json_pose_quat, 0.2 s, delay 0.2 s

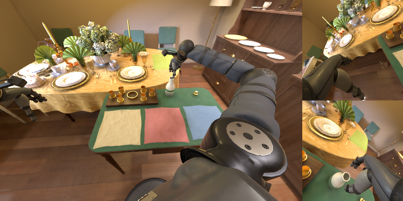R 520 -556 994, 0 1 -100, 82 -57 0, 60, tips 15 9 125, 24 84 125, 6 85 125, -10 40 66, -21 39 59. L 640 160 1023, 0 0 -100, -97 26 0, 96, tips 15 12 123, 21 -106 124, 4 -106 125, -13 -107 122, -28 -104 102. Base. Head -38 45. Camera 114 -50 1357, 56 -43 -71, -61 -79 0
{"right": {"position": [0.520, -0.556, 0.994], "rotation": [0.002, -0.885, -0.465, -0.002], "gripper": 0.060, "thumb": [0.015, 0.009, 0.125], "index": [0.024, 0.084, 0.125], "middle": [0.006, 0.085, 0.125], "ring": [-0.010, 0.040, 0.066], "little": [-0.021, 0.039, 0.059]}, "left": {"position": [0.640, 0.160, 1.023], "rotation": [0.002, 0.609, -0.793, 0.001], "gripper": 0.096, "thumb": [0.015, 0.012, 0.123], "index": [0.021, -0.106, 0.124], "middle": [0.004, -0.106, 0.125], "ring": [-0.013, -0.107, 0.122], "little": [-0.028, -0.104, 0.102]}, "base": [0.000, 0.000, 0.000], "head": [-0.662, 0.786]}

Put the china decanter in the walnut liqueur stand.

{"right": {"position": [0.520, -0.557, 0.982], "rotation": [0.001, -0.885, -0.465, -0.002], "index": [0.023, 0.084, 0.125], "little": [-0.022, 0.039, 0.059]}, "left": {"position": [0.641, 0.160, 1.023]}}
